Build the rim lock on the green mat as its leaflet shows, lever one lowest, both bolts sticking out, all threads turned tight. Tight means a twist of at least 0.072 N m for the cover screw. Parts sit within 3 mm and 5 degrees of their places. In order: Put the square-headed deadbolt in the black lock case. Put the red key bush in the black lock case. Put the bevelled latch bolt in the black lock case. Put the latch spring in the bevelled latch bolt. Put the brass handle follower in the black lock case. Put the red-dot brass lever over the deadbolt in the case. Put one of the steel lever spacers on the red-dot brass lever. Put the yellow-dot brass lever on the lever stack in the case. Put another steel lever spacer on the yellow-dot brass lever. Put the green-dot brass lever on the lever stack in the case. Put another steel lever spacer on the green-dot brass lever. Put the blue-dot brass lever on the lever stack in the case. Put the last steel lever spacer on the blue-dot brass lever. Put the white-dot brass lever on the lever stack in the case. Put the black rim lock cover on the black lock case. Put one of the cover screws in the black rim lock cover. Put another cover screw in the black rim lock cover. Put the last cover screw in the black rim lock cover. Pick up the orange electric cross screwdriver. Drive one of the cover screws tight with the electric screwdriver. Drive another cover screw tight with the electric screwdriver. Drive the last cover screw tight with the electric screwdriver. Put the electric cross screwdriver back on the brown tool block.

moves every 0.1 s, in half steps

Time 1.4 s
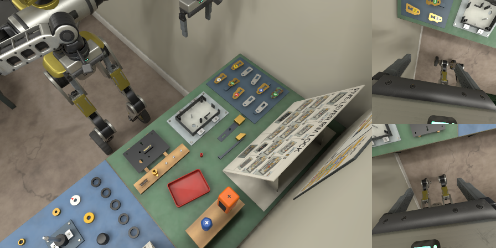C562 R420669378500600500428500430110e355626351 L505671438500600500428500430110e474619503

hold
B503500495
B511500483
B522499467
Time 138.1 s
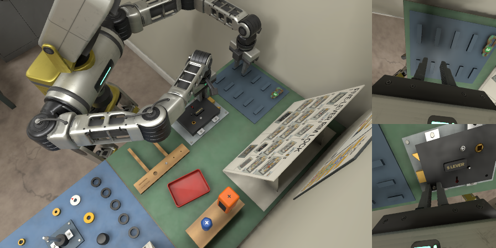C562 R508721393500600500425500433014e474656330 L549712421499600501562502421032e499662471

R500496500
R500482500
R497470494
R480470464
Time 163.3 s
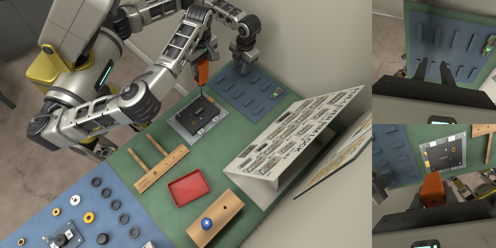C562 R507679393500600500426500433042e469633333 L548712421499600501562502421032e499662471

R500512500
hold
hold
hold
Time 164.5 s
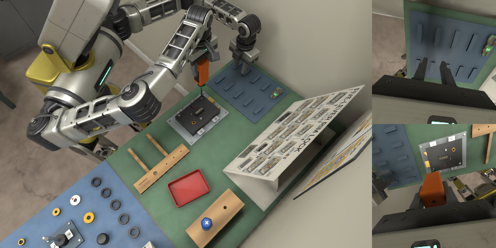C562 R507679393500600500426500433042e469634333 L548712421499600501562502421032e499662471

hold
hold
R500512500
hold
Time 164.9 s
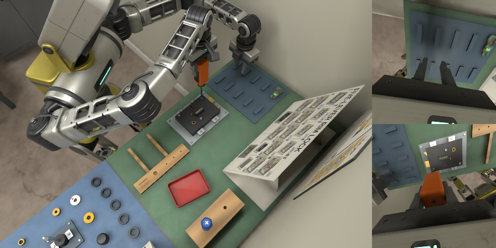C562 R507679393500600500426500433042e469634333 L548712421499600501562502421032e499662471

hold
R502512500
hold
hold
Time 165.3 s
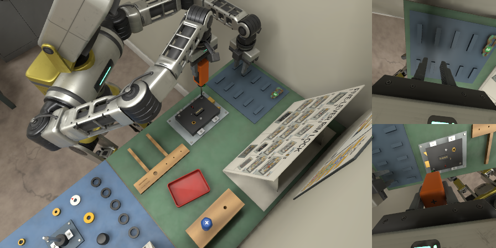C562 R507680393500600500426500433042e469634333 L548712421499600501562502421032e499662471

R500512502
hold
hold
hold
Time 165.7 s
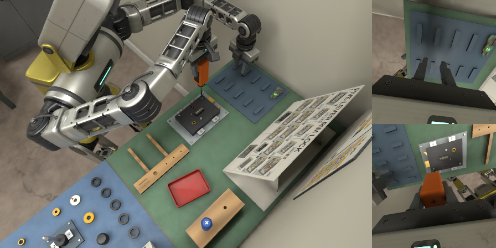C562 R507680393500600500426500433042e469634333 L548712421499600501562502421032e499662471

hold
hold
hold
hold
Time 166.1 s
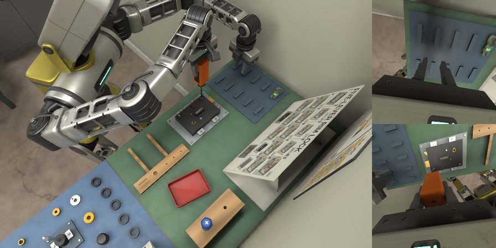C562 R507680393500600500427500432042e469634333 L548712421499600501562502421032e499662471

hold
hold
hold
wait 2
R500496500
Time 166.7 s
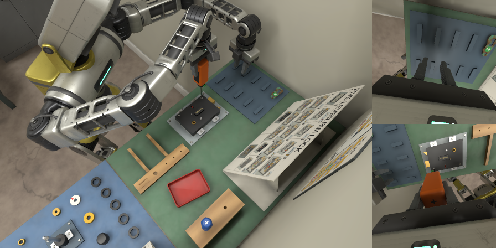C562 R507680393500600500427500432042e469634333 L548712421499600501562502421032e499662471

R498478498
R484462484
R464446466
R432442440e480458427
